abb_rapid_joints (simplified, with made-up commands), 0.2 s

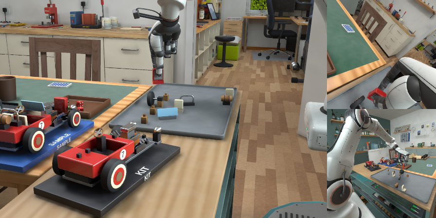R joints -17 26 85 -63 78 71, 707 65 883, 0 -1 -100, 50 -87 1, 2, tips 22 49 176, 23 82 178, 10 63 89, -15 60 80, -31 60 72. Torso joints 363. Base. Camera 292 1278 1137, 29 -91 -30, -95 -31 1
MoveAbsJ [-17.1,26.0,85.0,-62.7,78.0,70.9], v10, fine, tool0;
g_MoveTo 2.4;
Set_thumb [21.6,48.7,176.1];
Set_index [22.6,81.6,178.1];
Set_middle [9.6,63.3,89.2];
Set_ring [-14.5,60.3,79.8];
Set_little [-31.4,59.6,72.4];
Set_torso [363.5];
Set_base [0.0,0.0,0.0];

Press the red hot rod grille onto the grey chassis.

MoveAbsJ [-19.7,21.3,91.2,-59.6,67.6,66.7], v300, fine, tool0;
g_MoveTo 0.0;
Set_thumb [22.7,61.4,172.2];
Set_index [24.6,68.6,174.0];
Set_middle [9.5,63.2,89.0];
Set_ring [-14.8,60.7,79.4];
Set_little [-30.9,59.6,72.4];
